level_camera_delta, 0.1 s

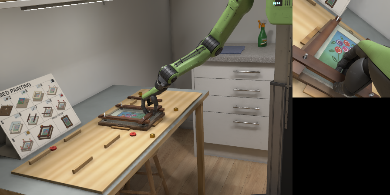R -22 585 1601, 0 100 -1, -89 1 45, 19, tips 15 28 125, 24 62 125, 7 62 124, -11 44 55. Base. Camera 648, -2 30 95, 100 7 0

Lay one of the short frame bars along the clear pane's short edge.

R499501501500500500485t502517495i499492497m500494498r500500500 B500500500
